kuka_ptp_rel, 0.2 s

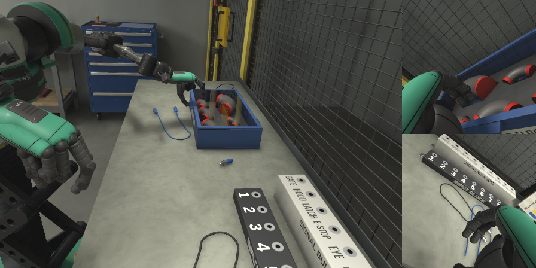R joints 52 100 -32 128 88 -62 27, 431 -325 195, 0 0 -100, 99 17 0, 38, tips 16 20 124, 23 74 125, 6 73 125, -10 40 66, -21 39 60. L joints 51 74 -54 127 14 -88 87, 512 360 97, 31 27 -91, -74 -53 -41, 49, tips 15 -14 125, 24 -78 125, 6 -78 125, -10 -40 66, -21 -39 60. Torso joints 240. Base. Camera 684 -641 462, -12 89 -45, 99 16 5

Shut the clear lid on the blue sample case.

R: GRIP(38.5)
L: PTP_REL {A1 7.11, A2 -3.63, A3 5.05, A4 -4.43, A5 12.82, A6 -6.80, A7 -11.48}
L: GRIP(47.6)
